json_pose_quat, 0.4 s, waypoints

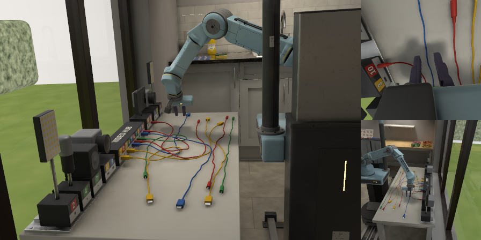R 388 559 71, 40 0 -92, -3 -100 -1, 25. Base. Camera -1190 292 469, 95 16 -26, 14 -99 -6
{"arm": {"position": [0.388, 0.559, 0.071], "rotation": [0.001, -0.979, 0.016, -0.202], "gripper": 0.025}, "base": [0.000, 0.000, 0.000]}

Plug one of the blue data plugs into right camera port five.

{"arm": {"position": [0.390, 0.558, 0.070]}, "base": [0.081, 0.000, 0.000]}
